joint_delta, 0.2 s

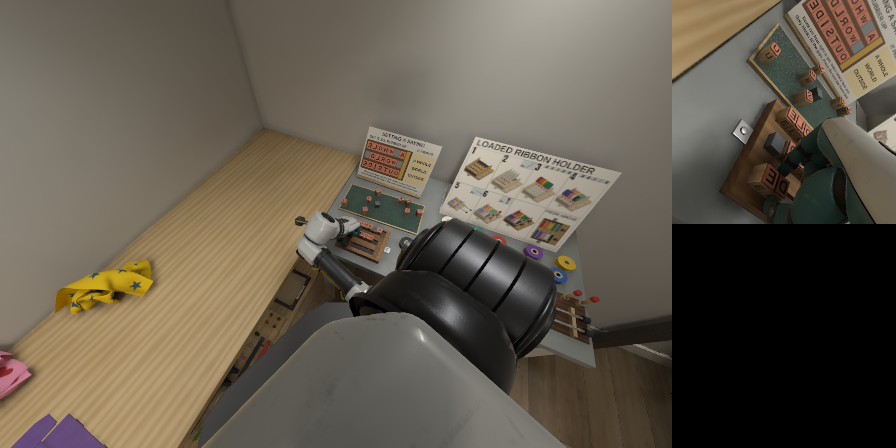R joints -5 5 98 -35 -94 65, 307 -373 39, -26 -9 -96, 31 -95 0, 14, tips 15 27 124, 15 66 126, 7 45 63, -10 42 57, -22 42 51. Torso joints 446. Base. Head -44 55. Camera 42 -54 737, 41 -40 -82, -70 -71 0

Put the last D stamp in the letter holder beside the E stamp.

R500500500500500500501t500500500i500501500m500499504r500498506l501498506 B500500500 E501500
